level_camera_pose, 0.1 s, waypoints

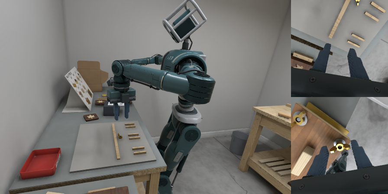R -156 388 1526, 1 100 3, 61 -3 80, 46. L -82 302 614, 3 100 -1, 87 -2 50, 36. Base. Camera 498, 2 32 95, 100 -7 0
R461597632501600503561497580046 L479576404503600499587498550036 B500500500

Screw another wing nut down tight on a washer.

R459597634501600503560497580046 L479576404503600500587498549036
